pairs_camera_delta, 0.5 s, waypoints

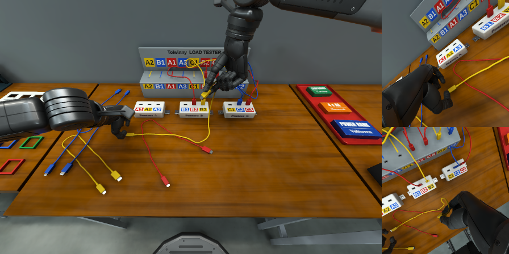R 52 -108 402, -64 69 33, 65 25 72, 0, tips 15 38 125, 16 57 126, 7 45 63, -10 42 56, -22 42 51. L -228 12 498, 0 64 76, 2 76 -64, 11, tips 17 -28 106, 18 -66 108, 6 -43 74, -10 -41 66, -21 -39 60. Base. Head 0 36. Camera 422, 0 -64 -76

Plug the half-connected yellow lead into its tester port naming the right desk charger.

R: position x=+0 y=+0 z=+0 rotation rx=+0.0 ry=+0.0 rz=+0.0 thumb thumb_x=+2 thumb_y=+15 thumb_z=-5 index index_x=+2 index_y=-14 index_z=-5 middle middle_x=+0 middle_y=+0 middle_z=+0 ring ring_x=+0 ring_y=+0 ring_z=+0 little little_x=+1 little_y=-1 little_z=+1 | L: position x=+1 y=+24 z=+29 rotation rx=-0.1 ry=-0.6 rz=-0.8 grip=+1 thumb thumb_x=+0 thumb_y=+1 thumb_z=+0 index index_x=+0 index_y=+0 index_z=+0 middle middle_x=+0 middle_y=+0 middle_z=+0 ring ring_x=+0 ring_y=+0 ring_z=+0 little little_x=+1 little_y=+0 little_z=+0 | base forward=+0 left=-1 turn_left=+0.0 | head pan=-0.2 tilt=+0.0
